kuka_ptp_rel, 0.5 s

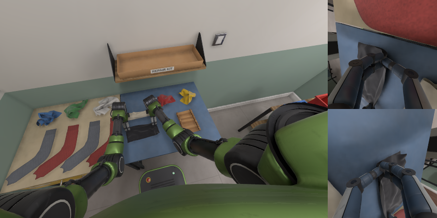R joints -22 21 67 -5 -80 -156, 505 -36 804, -50 0 -86, -86 4 50, 0, tips 0 -7 144, 12 4 145, -12 5 146. L joints -7 15 75 -6 -81 -168, 507 175 805, -50 1 -87, 86 11 -50, 0, tips 0 8 145, 12 -6 146, -12 -5 146. Torso joints 678. Base. Camera 101 -15 1669, 51 -12 -85, -23 -97 0

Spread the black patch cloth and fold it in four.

R: PTP_REL {A1 0.01, A2 0.07, A3 -0.14, A4 0.01, A5 0.05, A6 -0.01}
R: GRIP(28.1)
R: SET_thumb({thumb_x 0.0, thumb_y -13.4, thumb_z 2.2})
R: SET_index({index_x 0.0, index_y 10.8, index_z 0.5})
R: SET_middle({middle_x 0.0, middle_y 10.4, middle_z 0.5})
L: PTP_REL {A1 0.01, A2 0.07, A3 -0.13, A4 0.00, A5 0.04, A6 0.00}
L: GRIP(27.0)
L: SET_thumb({thumb_x 0.0, thumb_y 12.2, thumb_z 2.4})
L: SET_index({index_x 0.0, index_y -10.5, index_z 1.2})
L: SET_middle({middle_x 0.0, middle_y -10.1, middle_z 0.6})
